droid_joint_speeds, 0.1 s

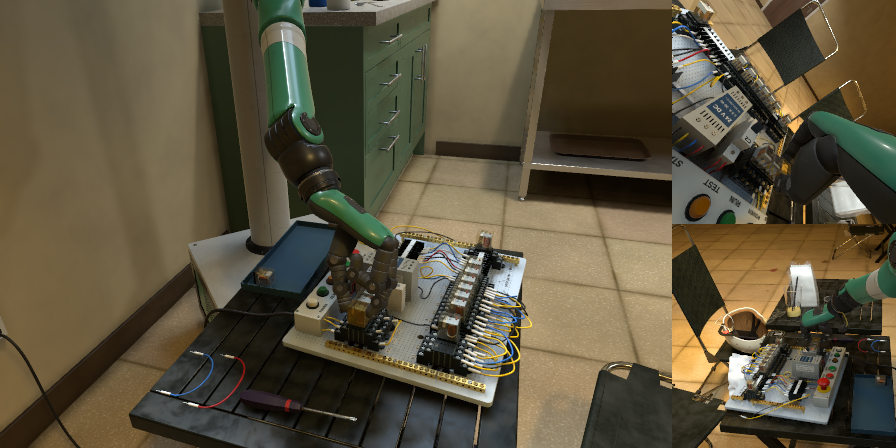R joints 19 7 55 48 -28 -99, 615 -106 88, 29 -29 -91, 80 60 6, 7, tips 20 40 152, 23 80 155, 9 54 80. Camera 1149 -392 530, -80 38 -45, 44 90 -3

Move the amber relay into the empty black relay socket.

[-0.01, -0.09, 0.10, -0.02, 0.04, 0.11, 1.00, 0.000, 0.000, 0.000, 0.000, 0.000, 0.000, 0.000, 0.000, 0.000]
